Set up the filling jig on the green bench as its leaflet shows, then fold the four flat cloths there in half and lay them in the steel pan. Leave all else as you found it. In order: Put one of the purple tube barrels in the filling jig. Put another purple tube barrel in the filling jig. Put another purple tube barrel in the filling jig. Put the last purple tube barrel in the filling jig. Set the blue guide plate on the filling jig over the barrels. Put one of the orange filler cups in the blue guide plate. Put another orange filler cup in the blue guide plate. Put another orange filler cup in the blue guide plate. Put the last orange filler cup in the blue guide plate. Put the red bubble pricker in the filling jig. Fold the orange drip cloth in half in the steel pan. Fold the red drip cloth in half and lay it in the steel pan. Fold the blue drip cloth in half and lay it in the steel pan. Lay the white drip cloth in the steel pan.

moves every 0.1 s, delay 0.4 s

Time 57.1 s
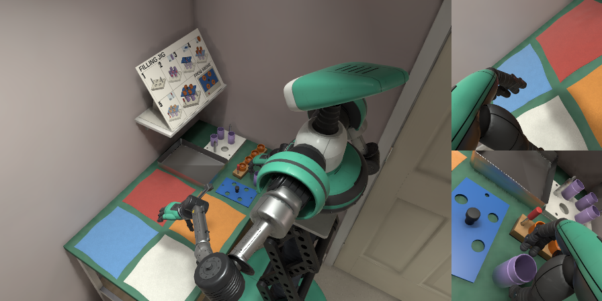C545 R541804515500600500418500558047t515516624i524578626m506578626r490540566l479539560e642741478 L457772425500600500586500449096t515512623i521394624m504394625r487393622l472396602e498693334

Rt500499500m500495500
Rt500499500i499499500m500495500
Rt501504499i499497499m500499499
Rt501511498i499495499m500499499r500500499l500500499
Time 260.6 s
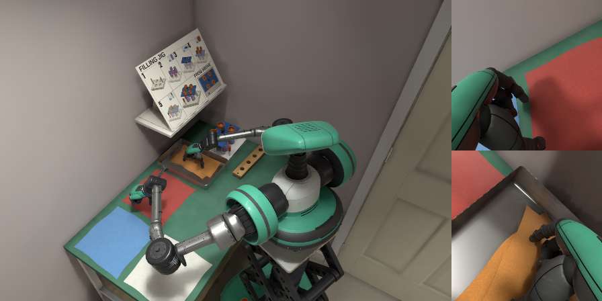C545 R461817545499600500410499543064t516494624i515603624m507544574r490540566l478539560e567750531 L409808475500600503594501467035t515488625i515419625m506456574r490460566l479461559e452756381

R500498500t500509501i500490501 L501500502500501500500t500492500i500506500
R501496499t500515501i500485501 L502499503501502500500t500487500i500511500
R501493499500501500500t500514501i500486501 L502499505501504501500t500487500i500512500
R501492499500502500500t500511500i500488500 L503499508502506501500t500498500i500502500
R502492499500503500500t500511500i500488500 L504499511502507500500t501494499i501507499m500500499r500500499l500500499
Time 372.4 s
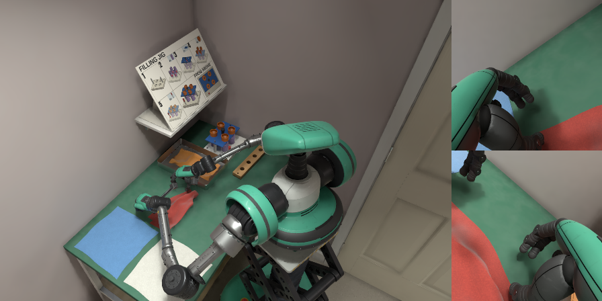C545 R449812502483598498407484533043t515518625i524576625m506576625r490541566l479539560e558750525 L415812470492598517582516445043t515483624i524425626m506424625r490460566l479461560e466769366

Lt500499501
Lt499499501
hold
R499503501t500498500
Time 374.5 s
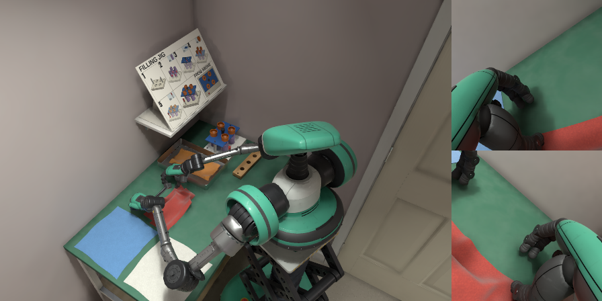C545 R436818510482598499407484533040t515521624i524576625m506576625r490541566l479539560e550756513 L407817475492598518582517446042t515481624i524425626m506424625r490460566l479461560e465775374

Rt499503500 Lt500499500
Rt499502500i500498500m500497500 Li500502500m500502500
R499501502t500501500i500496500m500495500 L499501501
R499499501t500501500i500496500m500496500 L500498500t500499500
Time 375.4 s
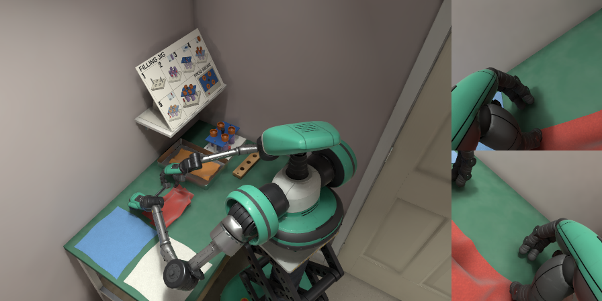C545 R435818511482598499407484533038t515519624i524573625m506572625r490541566l479539560e549756511 L406817475491598518582517446035t515477624i523426626m506426625r490460566l479461560e465775375

R512497492497504495500t500499500i500500501m500502500l500500501 L511498494496502496500
R513498491497505495500r500500501l500500501 L511499494496502496500
R513498492498505495500 L511498494496502496500
R512499493498504495500 L511500494497502496500
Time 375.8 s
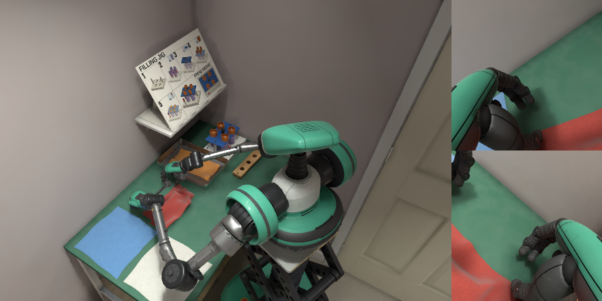C545 R437814510484599499408485535032t515524624i524571625m506570625r490541566l479539559e550755514 L408814474493598517582515445037t515479624i523427626m506426625r490460566l479461560e464772373

R510501493498504495500i500500499 L510502495497502497500
R507506495 L507507496498502498500
R504511496499501498500 L504510498
R502513499e498502498 L501512499499500499500
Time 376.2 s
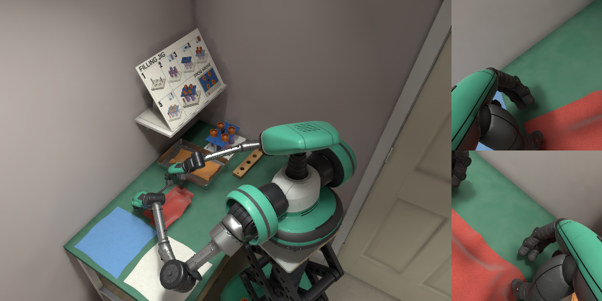C545 R442813507490599496409493542034t515523624i524571626m506572625r490540566l479539560e552754517 L414813471499599512581507442038t515480624i523427626m506426625r490460566l479461560e463769371

R501512499 L501511500
R500509500 L500508500
R500506500 L500505500
hold
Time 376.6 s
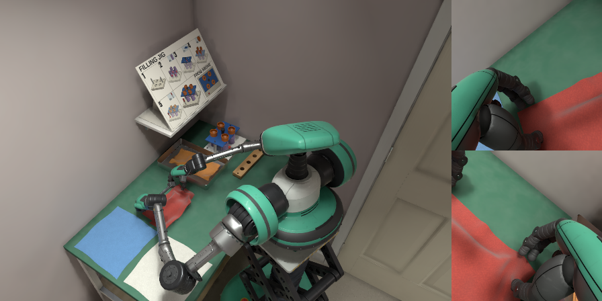C545 R446815505495600495411498546034t515523624i524571625m506572625r490540566l479539560e552755517 L417816470503600509580503440038t515480624i523427626m506426625r490460566l479461560e464769370

Rt500502500m500499500
Rt500507499i499497500m500497500r500500498l500500498
Rt501510498i499496499m500495499r500500497l501500497
Rt501512498i499495499m500494499 Lt501497500i500504500m500502500
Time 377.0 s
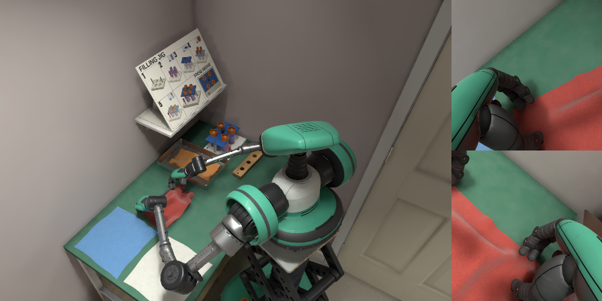C545 R446819504495600494411498546034t515523624i524571625m506572625r490540566l479539560e552756516 L417819470503600508580502440039t515480624i523427626m506427625r490460566l479461560e464770370

Rt501516496i500492499m500491498r500500497l501501497 Lt500495500i500506500m500505500
Rt501512497i500493499m499491498r500500497 Li500506500
Rt501510497i500494499m499492498l500500498 Li500506500m500505500
Rt500506499i499495499m500493499r500500497l500500498 Lt501499500i500506500m500505500
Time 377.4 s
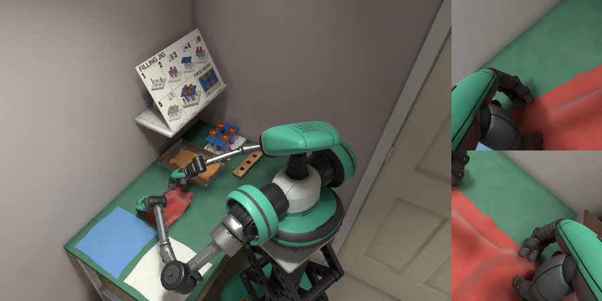C545 R446819504495600495411498546025t516529623i523568624m506570624r490540564l479539557e552756516 L417819470503600508580502440038t515480624i523427626m506426625r490460566l479461560e464770370

Rt500505499i499495499m500495499l500500498 Li500506500m500505500
Rt500504499m500496499r500501497l500501498 Li500506500m500505500
R500501500t500505498i500495499m500495499l500501498 Li500506500m500506500
Li500506500m500501500
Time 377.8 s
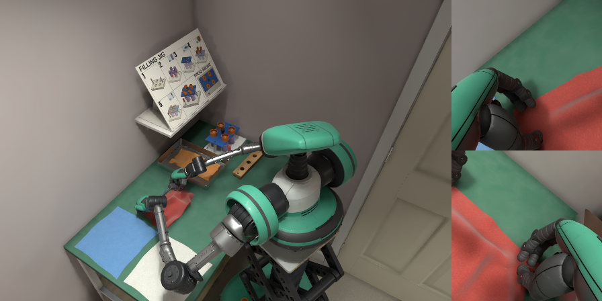C545 R446819504495600495411498546003t517543619i523560623m506561622r490540561l479540555e552756516 L417819470504600508580502440032t514479625i524434626m506430625r490460566l479461560e464770370

Rt500506498m500495499r499501499l500501499 Li500507499
Rt500507498i499495499m499495499l500501499 L501505499i500507499m500500499
Rm499495499r500501499 Li500506500
Rt500506498r500501499 Li500504500
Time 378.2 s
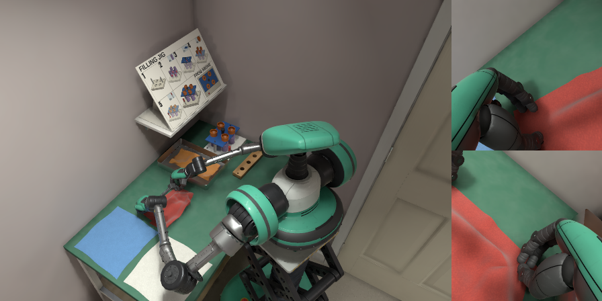C545 R446820504495600495411498546000t517544620i523557623m506559623r490541558l479541552e552756516 L417818470503600508580503440029t515481625i524442626m506432626r490460566l479461560e464770370

Rt500507498i500496499m500494498 Li500505499
Rm500493498r500501499 L500504500500500500500t501490499i499503499m500504499
Ri500496499 Lt501482497i498505498m500508498r500500497l500500498
Rt501507497i499495499 Lt502476494i497507497m499511497
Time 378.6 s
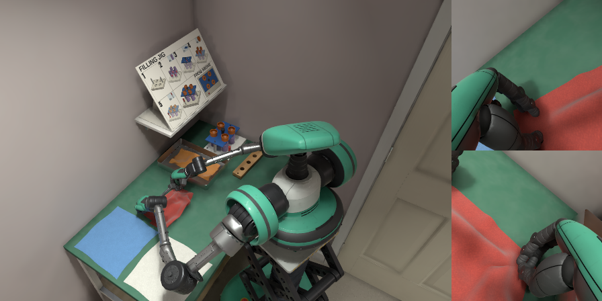C545 R446819504495600495411498546000t517546620i522554623m506558623r490542557l478542551e552756516 L417819470503600508580503440024t515480625i524449626m506431625r490460566l479461560e464770370

Rt501508497m500493498 Lt502476494i498507497r500500497l501500497
Ri499494498m500493497 L498503500t502485495i498506497m500506498r500500497l501499497
Rm500493497 Li498507497m500505499r500500497
Rt501509496i499494498m500493497 Lt502490497r500500497l500500498
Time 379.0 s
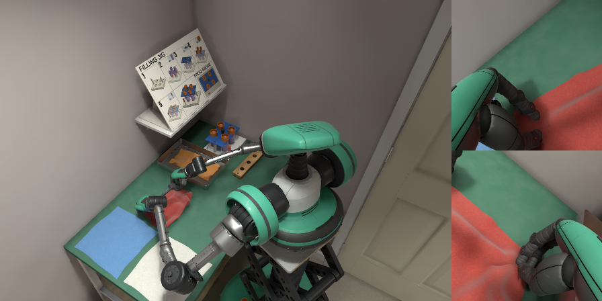C545 R446819504495600495411498545000t516546621i523555624m506557624r490543556l478542551e552756516 L417819469504600508579502439013t515474624i522455624m506437624r490460564l479461558e464770370

Lt503491498m500503500r500500497l500500498
Rt501509496 Lm500502500l500500498
Rm499492497 Lt503489497m500503500r500499498l500499498
R500503500 Lr500499498l500499498
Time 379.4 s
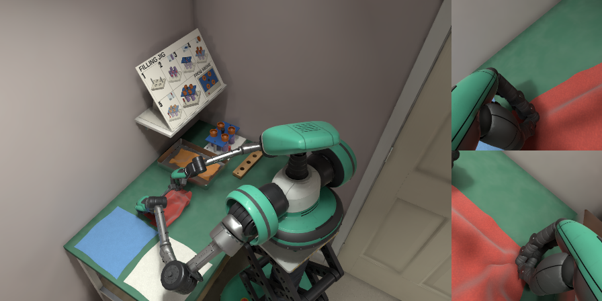C545 R446819504495600495411498546000t516546621i523554624m506556624r490543556l478542551e552756516 L417819470503600508579503439000t514461621i522455624m506445622r490460561l479460555e464770370

Rt501510496
L499502500t503489496m500502499r500499499l500499499
Ll500499499
Ri499494498 Lr499499499
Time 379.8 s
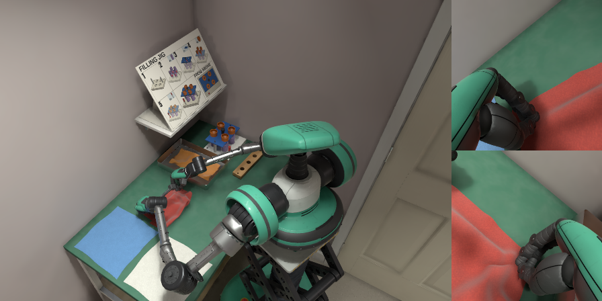C545 R446819504495600495411498546000t516546621i523553624m506556624r490543556l478542551e552756516 L417819470503600508580503439000t513460622i522455624m506447622r490460558l479460553e464770370

Lr499499499
Lr499498499
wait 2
R501500500500501500500 L499498499
R501496500 L500494499501500500500
R501490500500501501500 L501489499502499501500
R501486499500501502500i498493497m500492496 L502486498502499501500
R501485499501500503500 L502485498503500500500t502502503i502498501m500498504r501503510l501503509e498490493
R501485500501500503500 L502486498502500500500i502495502
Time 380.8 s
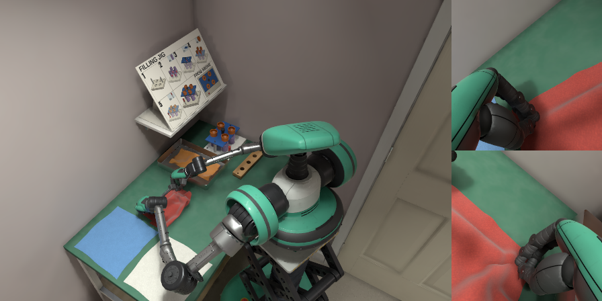C545 R446819504495600495411498546000t516546621i523553624m506555624r490543556l478542551e552756516 L417819469503600508580502440000t513459621i522455624m506449622r490457556l478458551e464770370

R501488500 L501488498502499501500t502500502m500500502
R501492500500501501500 L500491498t501497501m500503501
R500496500 Lt501496499i499501499m500502499
Lt502489496i498505497m500505497r499500498l500500498
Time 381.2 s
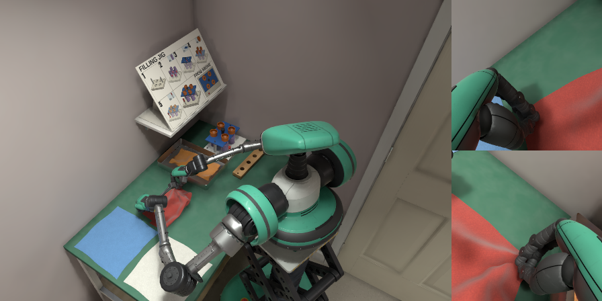C545 R446814504492600495412495547000t516546621i523553624m506555624r490543556l478542551e553755518 L418814469502599512580505440000t513460622i523454624m506448623r490458558l478459552e464767367

Lt502485494i498507497m500507496r500500497l501500497
Lt501494498i499502499m500503499r500500497
Lt501498500i499501500m500501500r500500497l501500497
Rt502516493i498491496m499490495 Lt501500500i499500500m500499500
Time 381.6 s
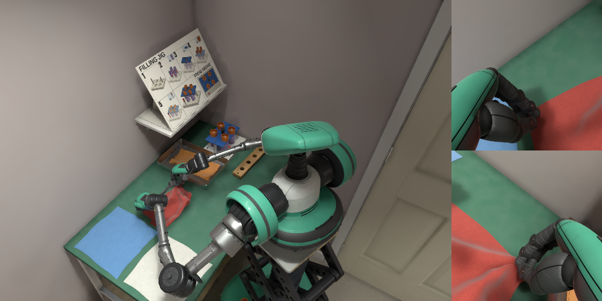C545 R447810504490599496412493548000t516546621i523553624m506555624r490543556l478542551e554753520 L418810468501599514580507441000t514459624i524450626m506449626r491460566l479461560e464765366

Rt502519490i498489495m499488494 L501501500t500509502i502490502m500490502r499500500l500499500
R500499500499500501500 L501502500499500500500t500524501i502475502m501476502r500500502l500500503
Rt503519490 L502504500498500500500t500530501i501472501m500474501r500501503
R501500501498500501500 L502505501498501500500t500525499i500476499m500482499r500500502
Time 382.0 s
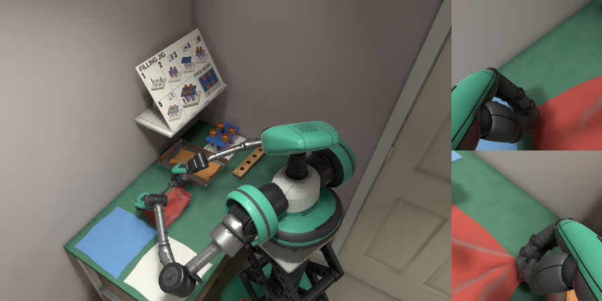C545 R446810504490599496412493548000t516546621i523553624m506555624r490543556l478542551e554753520 L418810468501599514580507441000t515458624i523450625m506449625r490460562l479461556e464765366

R501500500 L502507501498501500500i498486498m499487499r500500502l500500502
R500499500498500501500 L502506501498500500500m500492499
L502506500498500500500
R500500500498499501500 L502506500498501500500r500499501
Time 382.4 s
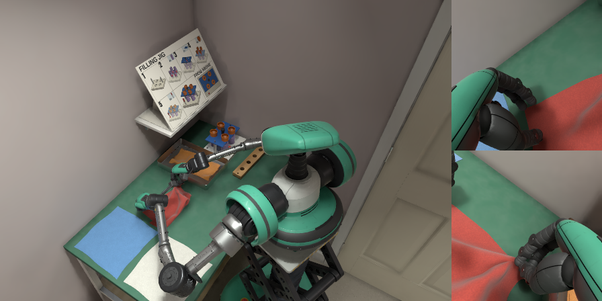C545 R446810504489599495412493548000t516549620i524553624m505553624r490543556l478542551e554754520 L418811468502599512580506441042t515482625i525425627m507425627r490461564l479461558e464766366

R500500500498499501500 L502506501497501500500
R500499500498500501500 L502505501
L502504500499500500500
L501503500499500500500
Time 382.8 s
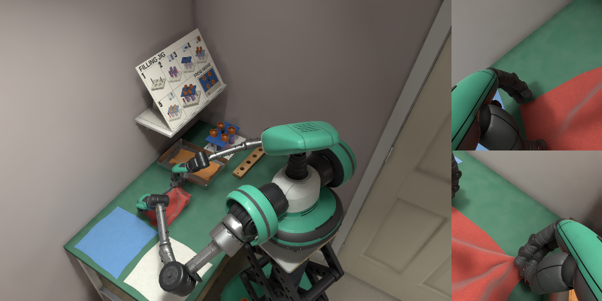C545 R446810504488599492412493548000t516549620i524553624m505553624r490543556l478542551e555754521 L419814468502600509580504440061t515491624i523415626m507415625r490460565l479461560e464767368

R501500500
hold
hold
L501503500
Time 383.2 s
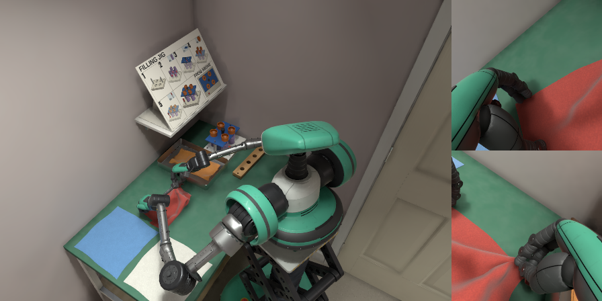C545 R446810504487599490412493547000t516549620i524553624m505553624r490543556l478542551e556755521 L420817469502600506580502439061t515492624i523415626m507415625r490460566l479461560e463768369

L501506500
L500507500
L500506500
hold
hold
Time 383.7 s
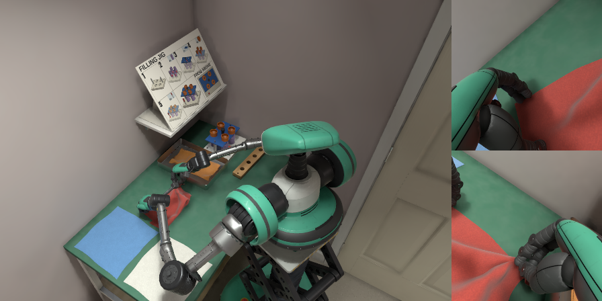C545 R446810504487599490412493547000t516549620i524553624m505553624r490543556l478542551e556755521 L420817469502600505580502439061t515492624i523415626m507415625r490460566l479461560e463768369

Lt501499500
hold
Lt500496500i500502500m500503500
Lt500494500i500505500m500505500
